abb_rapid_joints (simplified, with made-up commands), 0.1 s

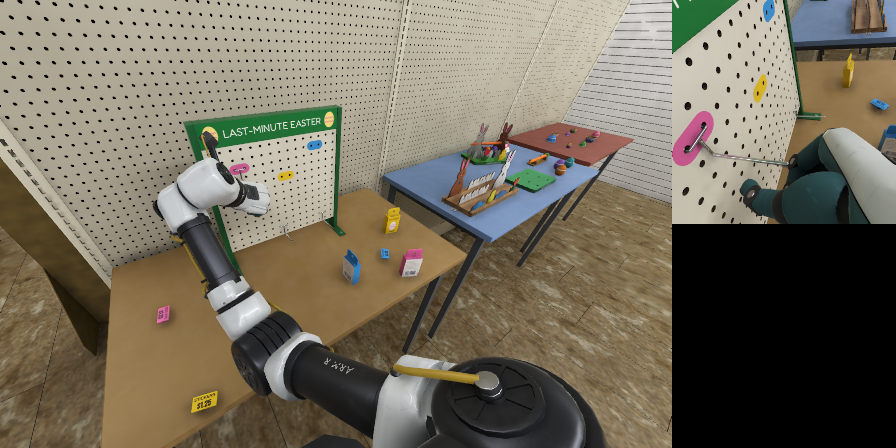R joints 53 -12 80 -46 -95 105, 657 -247 1075, 70 4 -72, -13 -97 -18, 0, tips 48 40 121, 19 32 78, 5 40 64, -10 38 59, -22 38 54. Torso joints 324. Base. Head -41 35. Camera 86 -60 1438, 59 -53 -61, -65 -76 3
MoveAbsJ [52.7,-11.9,79.5,-45.7,-94.7,104.7], v10, fine, tool0;
g_MoveTo 0.0;
Set_thumb [48.1,40.4,120.5];
Set_index [19.2,32.0,78.2];
Set_middle [5.1,40.1,63.9];
Set_ring [-9.8,37.8,59.0];
Set_little [-22.2,37.7,54.0];
Set_torso [323.8];
Set_base [0.0,0.0,0.0];
Set_head [-40.7,35.0];

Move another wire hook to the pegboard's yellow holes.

MoveAbsJ [51.2,-12.9,83.4,-46.9,-97.5,102.0], v200, fine, tool0;
Set_thumb [46.5,41.4,120.7];
Set_middle [5.2,39.6,64.6];
Set_ring [-9.8,38.0,59.1];
Set_little [-22.1,37.7,54.0];
